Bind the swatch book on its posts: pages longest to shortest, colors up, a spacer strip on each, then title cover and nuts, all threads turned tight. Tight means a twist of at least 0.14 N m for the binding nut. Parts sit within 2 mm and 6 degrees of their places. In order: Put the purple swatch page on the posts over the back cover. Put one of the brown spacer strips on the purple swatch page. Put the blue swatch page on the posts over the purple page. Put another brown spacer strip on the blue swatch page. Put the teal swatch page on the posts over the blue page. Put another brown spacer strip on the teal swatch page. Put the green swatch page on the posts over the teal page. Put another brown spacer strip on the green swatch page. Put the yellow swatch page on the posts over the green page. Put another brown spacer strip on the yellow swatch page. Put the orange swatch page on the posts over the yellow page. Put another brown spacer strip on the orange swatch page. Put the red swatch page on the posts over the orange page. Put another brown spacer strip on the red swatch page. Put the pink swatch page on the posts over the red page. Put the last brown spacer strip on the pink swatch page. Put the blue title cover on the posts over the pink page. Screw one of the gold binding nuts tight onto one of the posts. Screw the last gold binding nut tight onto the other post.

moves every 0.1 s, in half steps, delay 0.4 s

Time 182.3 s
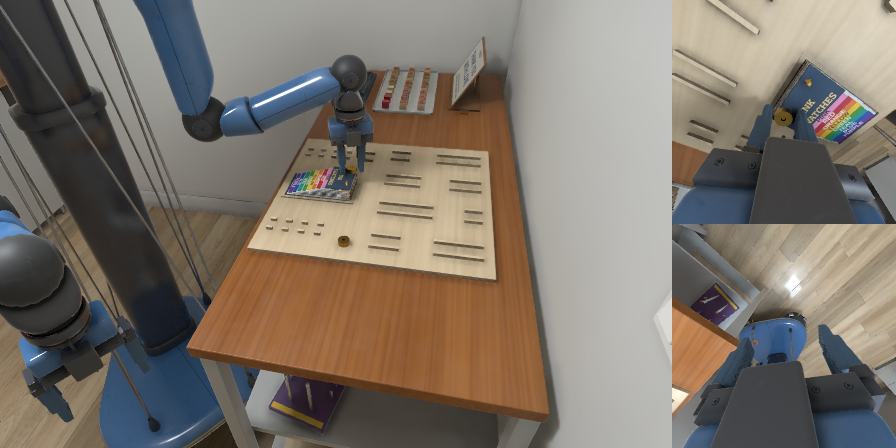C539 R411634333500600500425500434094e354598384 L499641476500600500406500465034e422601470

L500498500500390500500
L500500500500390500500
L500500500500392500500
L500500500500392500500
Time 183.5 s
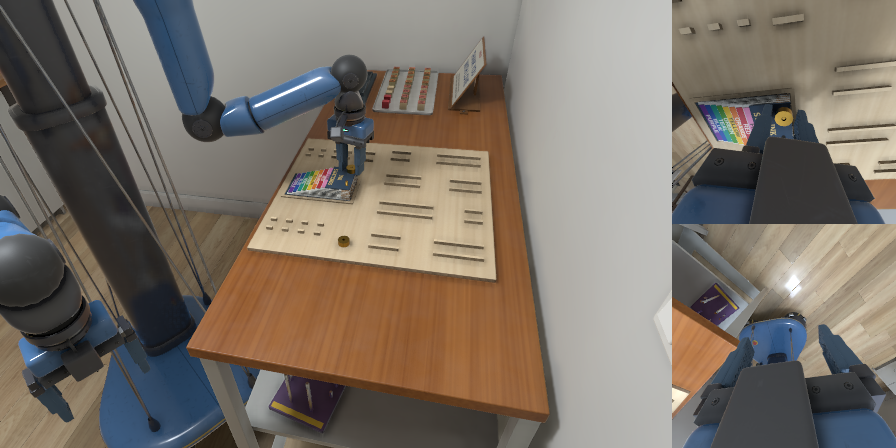C539 R411634333500600500425500434094e354598384 L499641476500600500595500470034e422601470

L500500500500400498500
L500500500500412498481
L500498500500432500500
L500498500500454500500
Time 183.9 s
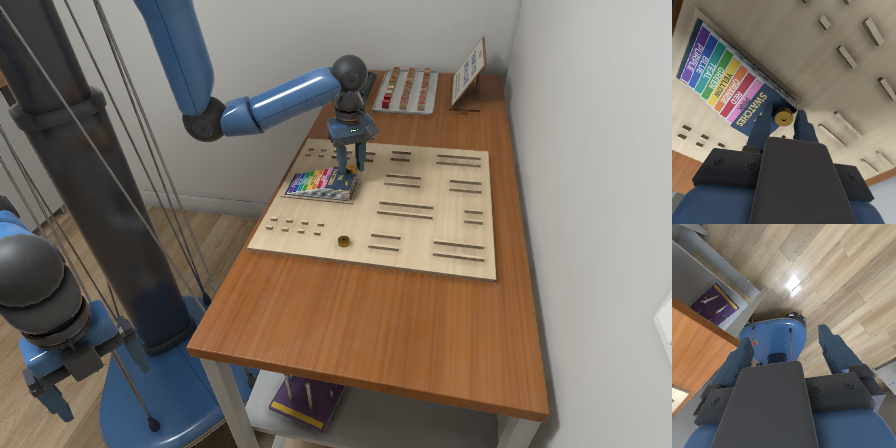C539 R411634333500600500425500434094e354598384 L499641476499600500592500540034e422601470

L500500500500478500500
hold
hold
L500500500500500500500
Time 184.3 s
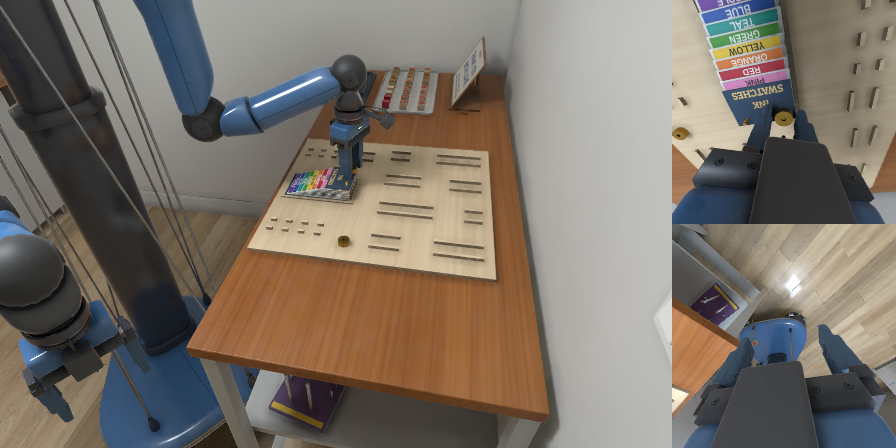C539 R411634333500600500425500434094e354598384 L499641476500600500551500586031e422601470

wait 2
L500500500500516500500
L500502500500536500500
L500502500500558500500
L500502500500578500500
L500502500500596500500
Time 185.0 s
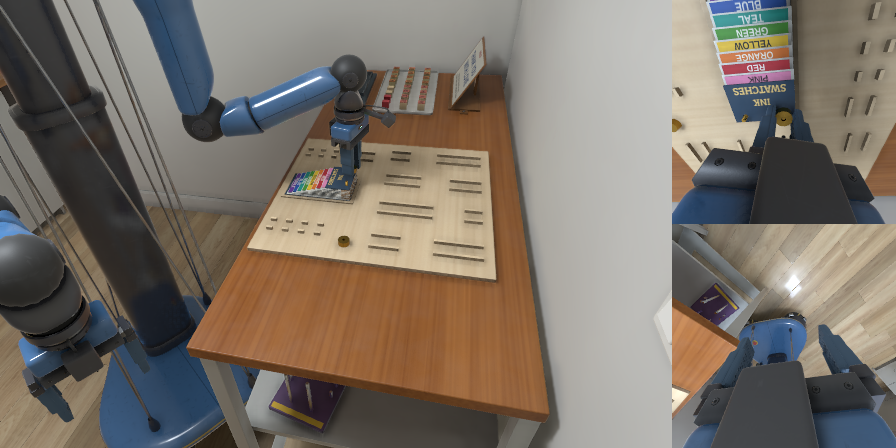C539 R411634333500600500425500434094e354598384 L499641476500600500549500587024e422601470

L500502500500606500500
L500502500500608500500
L500502500500608500500
L498502500500610500500
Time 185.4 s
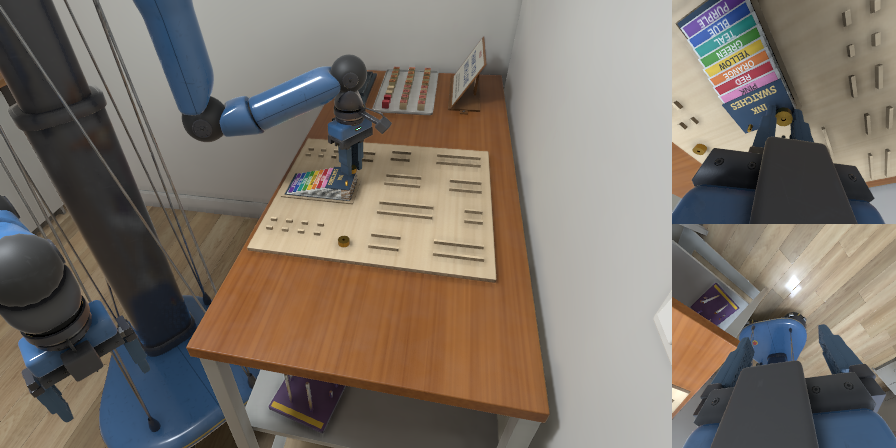C539 R411634333500600500425500434094e354598384 L499641476500600500585500553024e422601470

L498502500500610500500
L498502500500610500500
L498502500500608500500
L498502500500610500500
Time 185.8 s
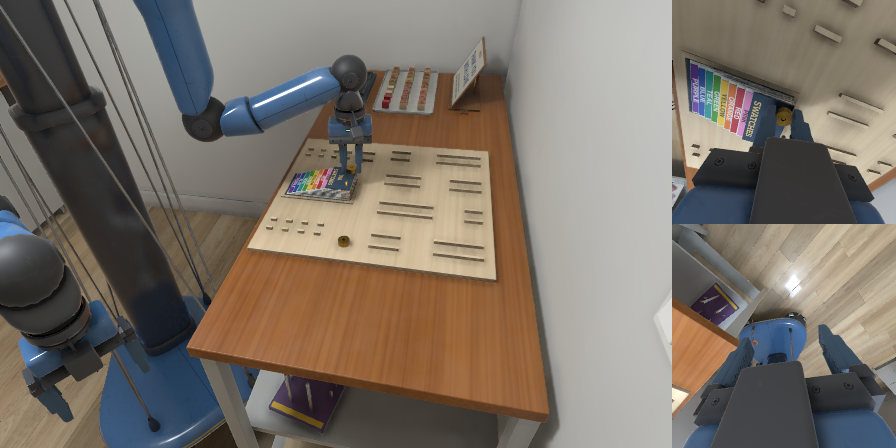C539 R411634333500600500425500434094e354598384 L499641476500600500597500475024e422601470

L498502500500610500500
L498500500500610500500
L498500500500610500500
L498500500500608500500
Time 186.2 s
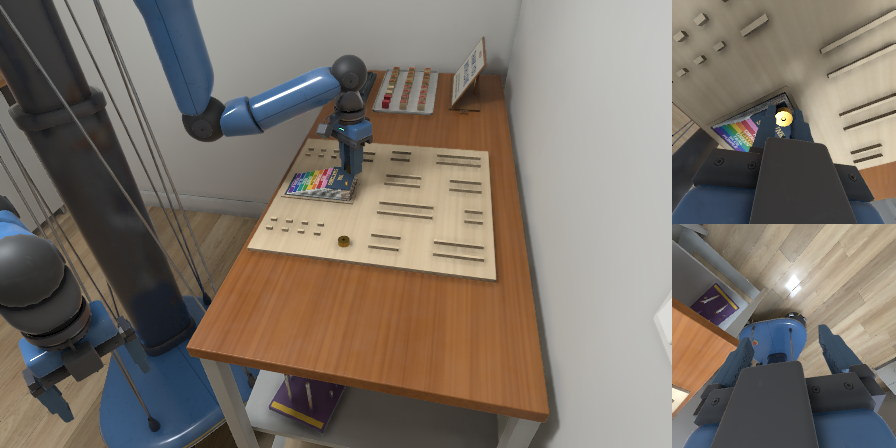C539 R412634333500600500425500434094e354598384 L500641476500600500547500412024e422601470

L498500500500608500500
L498500500500608500500
L498500500500610500500
L498500502500610500500
